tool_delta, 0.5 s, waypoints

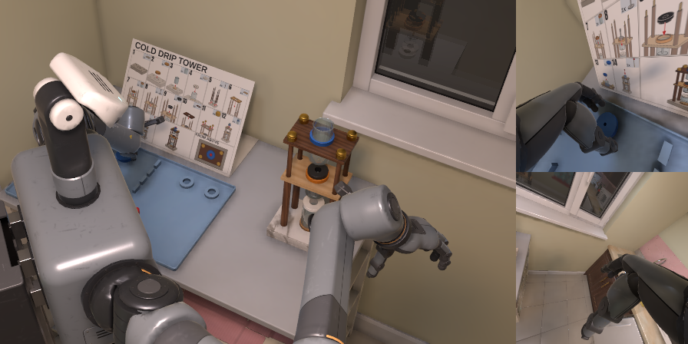R 284 980 734, 0 100 0, 92 0 40, 96, tips 17 -13 122, 29 106 123, 6 107 125, -18 107 121. L -346 1488 1516, 1 100 -1, 55 -1 -84, 68, tips 16 -4 124, 27 -89 125, 6 -89 125, -13 -41 66. Base. Camera 2315, 2 72 69, 100 -3 0

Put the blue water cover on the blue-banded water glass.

R500500500 L499494505501500497501t500500500i500500500m500500500r500500500 B500500500
